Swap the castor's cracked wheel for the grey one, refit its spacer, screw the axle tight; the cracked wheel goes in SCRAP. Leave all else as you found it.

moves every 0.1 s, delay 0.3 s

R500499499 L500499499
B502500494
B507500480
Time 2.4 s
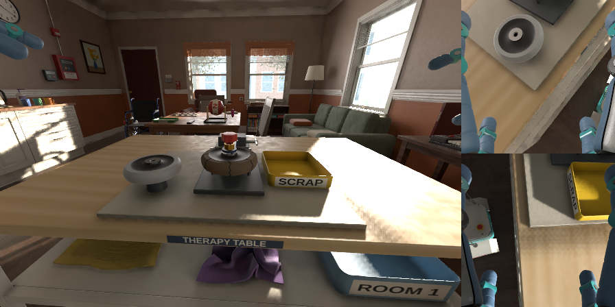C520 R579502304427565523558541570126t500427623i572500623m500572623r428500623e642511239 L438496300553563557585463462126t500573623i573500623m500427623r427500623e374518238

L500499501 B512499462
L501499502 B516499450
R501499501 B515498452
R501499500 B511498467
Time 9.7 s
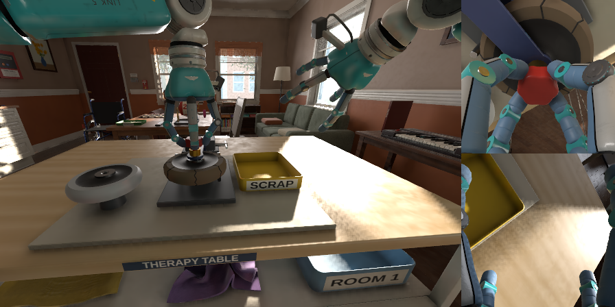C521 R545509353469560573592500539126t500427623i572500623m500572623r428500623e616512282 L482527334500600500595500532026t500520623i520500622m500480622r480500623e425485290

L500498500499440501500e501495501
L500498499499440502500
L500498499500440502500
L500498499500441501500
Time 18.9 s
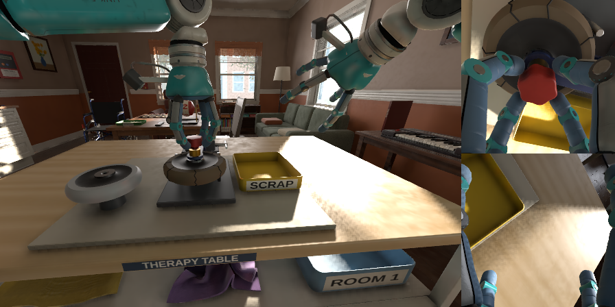C521 R548506351468560573591500541126t500427623i572500623m500572623r428500623e620509281 L485523331500600500412500547037t500526623i525500623m500475623r475500623e429480286

L500499499500560499500e501502500
L501499499501561499500
L500499499501562499500
L500498499501561499500
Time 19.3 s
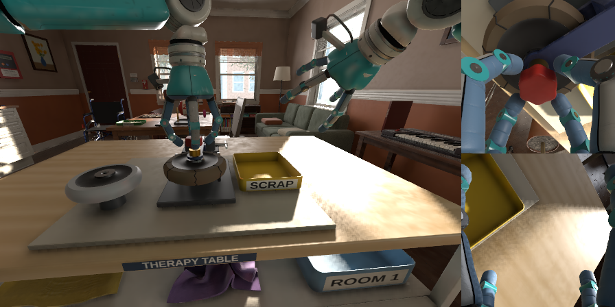C521 R545509353469560573592500539126t500427623i572500623m500572623r428500623e617512282 L482526334500600500484500599040t500527623i526500623m500473623r473500623e425482290

L500499499500561499500
L500499499500561499500
L500498499500561499500
L500498499501561499500
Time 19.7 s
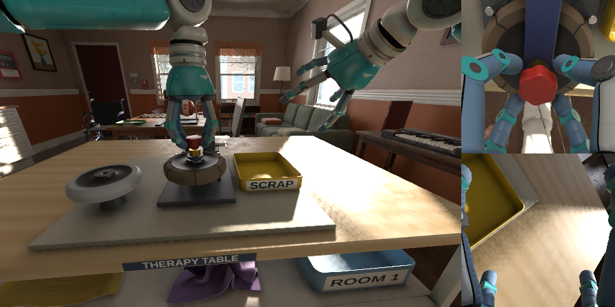C521 R548506351468560573591500541126t500427623i572500623m500572623r428500623e620509281 L485523331500600500566500575041t500527623i527500623m500473623r473500623e428478286

L500498499501560499500
L500499499500561499500
L500499499500561499500
L500499499500561499500
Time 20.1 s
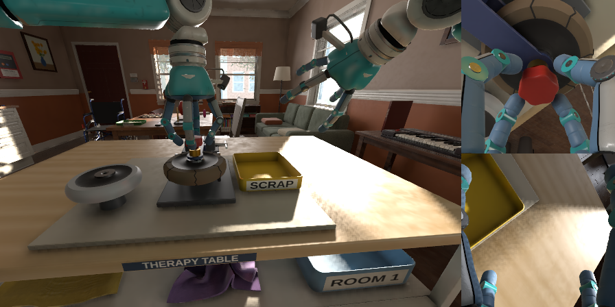C521 R548506351468560573591500541126t500427623i572500623m500572623r428500623e620509281 L485523331500600500600500497041t500527623i527500623m500473623r473500623e428477286

L500498499501561499500
L500498499501561499500e501502501
L500498499500561499500
L500499499500562499500
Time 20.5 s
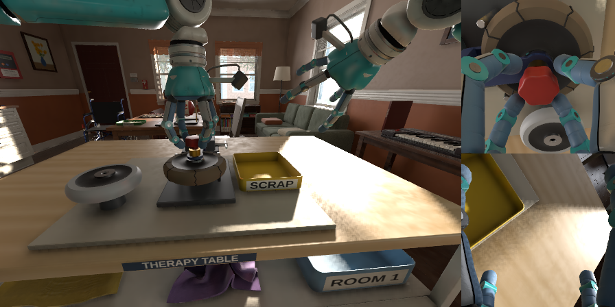C521 R548506351468560573591500541126t500427623i572500623m500572623r428500623e620509281 L485523331500600500560500420041t500527623i527500623m500473623r473500623e428476287

L500499499500561499500
L500499499500557499500
L500498499500536499500
L500498499501514500500
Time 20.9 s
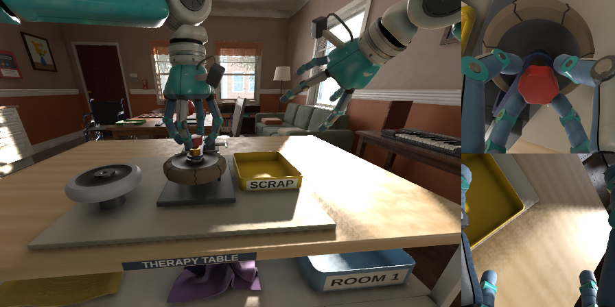C521 R548505351468560573591500541126t500427623i572500623m500572623r428500623e620509281 L485522331500600500475500403041t500527623i527500623m500473623r473500623e428475286

hold
hold
L500499499500496500500t500496500i497500500m500504500r504500500
L500499499500493500500t500495500i496500500m500505500r505500500
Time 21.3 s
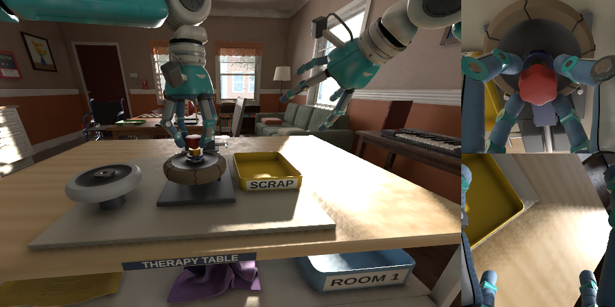C521 R548505351468560573591500541126t500427623i572500623m500572623r428500623e620509281 L485522331500600500428500431041t500527623i527500623m500473623r473500623e428475286

L500499499500488500500
L501498499500481500500t500495500i496500500m500505500r505500500
L501498499500465500500t500495500i496500500m500505500r505500500
L500498499499450501500t500501500i496500500m500502500r502500500
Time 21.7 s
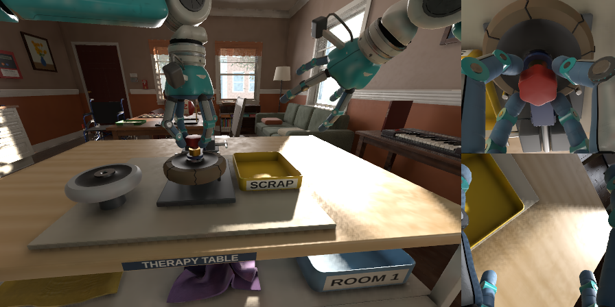C521 R548505351468560573591500541126t500427623i572500623m500572623r428500623e620509281 L485522331500600500431500427035t500524623i525500623m500475623r475500623e428475286

L500499499499443501500t500501499i498500500m500500499r500500499
L501499499500440501500t500491496i491500496m500511495r511500495
L500499499500441501500t500485494i483500492m500518491r519500491e500504500
L500498499500441501500t500485494i482500491m500520491r521500490
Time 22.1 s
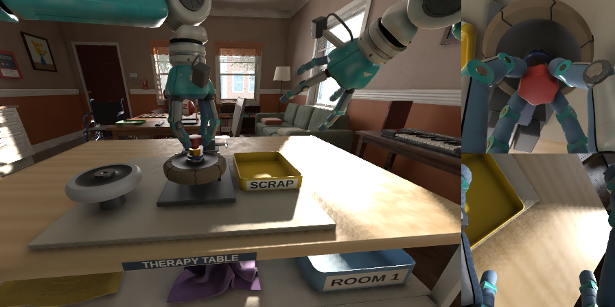C521 R548505351468560573591500541126t500427623i572500623m500572623r428500623e620509281 L485522331500600500473500404030t500522624i522500623m500478624r478500624e428475287

L500498499500440501500t500486494
L500498499500440501500
L500498499500440501500
L500498499500441501500
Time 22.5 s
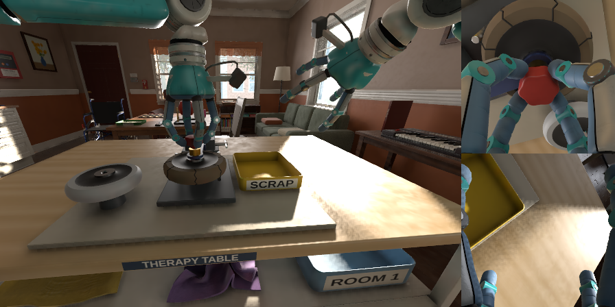C521 R548505351468560573591500541126t500427623i572500623m500572623r428500623e620509282 L485522331500600500556500417028t500521623i520500622m500479623r479500623e428476287

L500498499500441501500e501505500
L500498499500440501500
L500498499500440501500
L500498499500441501500
